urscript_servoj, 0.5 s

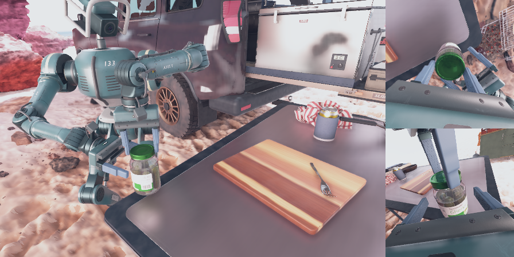R joints 66 -3 -78 64 -79 16 -38, 533 265 106, 26 94 -21, 96 -27 -1, 110. L joints 111 44 -108 78 105 -90 -138, 539 291 152, 0 0 -100, 19 -98 0, 68. Torso joints 236. Camera 1089 481 464, -91 -8 -41, -7 100 -4
servoj([1.1532, -0.0488, -1.3679, 1.1232, -1.3780, 0.2810, -0.6683]) # right
rq_move(0) # right
servoj([1.9383, 0.7698, -1.8937, 1.3616, 1.8400, -1.5645, -2.4044]) # left
rq_move(98) # left
set_torso([0.236])

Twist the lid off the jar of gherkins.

servoj([1.1082, -0.1943, -1.2652, 0.9202, -1.3107, 0.3445, -0.8694]) # right
rq_move(143) # right
servoj([1.9423, 0.7703, -1.8918, 1.3629, 1.8408, -1.5684, -2.4032]) # left
rq_move(120) # left
